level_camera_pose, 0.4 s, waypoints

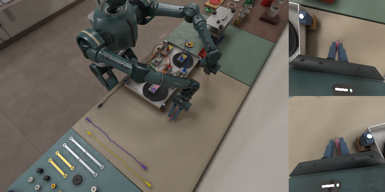R 153 899 409, -50 64 -58, -76 -1 65, 20. L 411 878 711, 20 95 23, 76 0 -65, 9. Base. Camera 924, 0 86 52, 100 0 0
R538725352450564442424499565020 L603720428520595523576500435009 B500500500

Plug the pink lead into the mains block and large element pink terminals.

R538728352450564442424499565020 L603720428520595523576500435000
